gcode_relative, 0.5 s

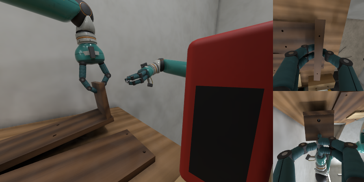R 535 -252 185, 0 92 -38, -100 0 0, 3, tips 0 -12 130, 12 7 131, -12 9 130. L 531 -125 164, 1 -16 -99, 0 -99 16, 9, tips 0 13 144, 12 -14 146, -12 -14 146. Base. Camera 174 -53 200, 82 -56 -14, -57 -83 0

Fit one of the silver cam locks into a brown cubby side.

T1 G91 G1 X0.0 Y0.0 Z0.0 A0.0 B0.0 C0.0 S0.0
T2 G91 G1 X-0.4 Y35.6 Z49.5 A-10.7 B0.0 C0.2 S0.0
